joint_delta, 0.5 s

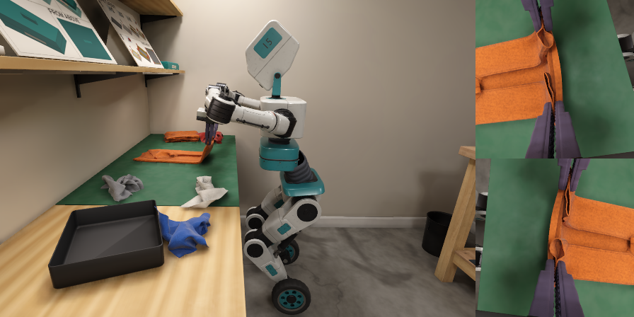R joints 98 37 -75 118 -82 89 -9, 396 -66 118, 14 24 -96, 99 0 15, 4. L joints 108 40 -87 118 -77 81 -11, 397 70 117, 15 -25 -96, -99 0 -15, 4. Torso joints 223. Base. Camera 172 1336 443, 6 -95 -31, -100 -7 2

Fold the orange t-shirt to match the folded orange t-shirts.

R503500503492499501493496 L513500491495503494494501 B500500500
